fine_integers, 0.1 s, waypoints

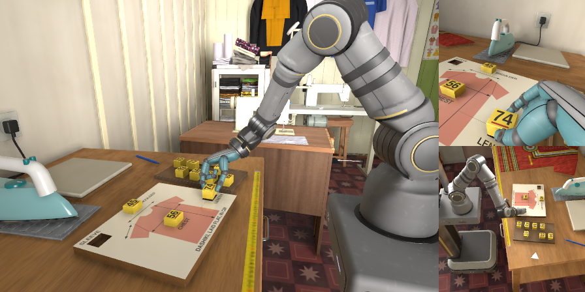R 469 -47 48, 4 60 -80, 100 -7 0, 14, tips 12 21 105, 13 57 106, 6 37 56. Base. Camera 277 535 347, 26 -92 -29, -96 -27 0
46879,-4701,4810,-19211,-17970,-6408,1363,1186,2054,10499,1302,5688,10604,558,3666,5595,0,0,0

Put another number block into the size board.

47001,-4827,4602,-19277,-17695,-6568,0,1387,2854,10399,1385,4950,10452,552,3665,5661,2,15,0
